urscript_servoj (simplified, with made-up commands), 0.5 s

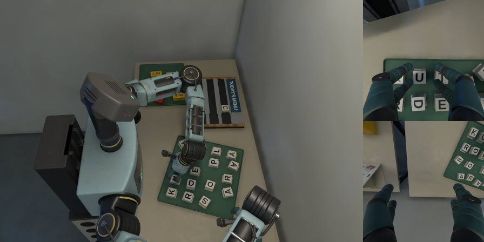R joints 120 60 -95 106 111 -106 -42, 427 -263 301, 0 0 -100, 0 100 0, 112, tips 19 -66 131, 19 66 131, -19 66 131, -19 -66 131. L joints 87 29 -102 125 101 -86 -15, 238 71 70, -35 14 -93, 34 94 1, 41, tips 19 29 131, 19 -29 131, -19 -29 131, -19 29 131. Torso joints 683. Base. Camera 225 -491 1162, 5 60 -80, 100 -8 0
right: servoj([2.1030, 1.0471, -1.6667, 1.8470, 1.9314, -1.8480, -0.7334])
right: rq_move(0)
right: set_thumb([0.019, -0.066, 0.131])
right: set_index([0.019, 0.066, 0.131])
right: set_middle([-0.019, 0.066, 0.131])
right: set_ring([-0.019, -0.066, 0.131])
left: servoj([1.5112, 0.4994, -1.7812, 2.1775, 1.7629, -1.5067, -0.2563])
left: rq_move(161)
left: set_thumb([0.019, 0.029, 0.131])
left: set_index([0.019, -0.029, 0.131])
left: set_middle([-0.019, -0.029, 0.131])
left: set_ring([-0.019, 0.029, 0.131])
set_torso([0.683])
set_base([0.000, 0.000, 0.0000])

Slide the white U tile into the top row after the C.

left: servoj([1.4953, 0.4665, -1.7854, 2.1734, 1.7467, -1.4899, -0.2398])
left: set_ring([-0.019, 0.028, 0.131])
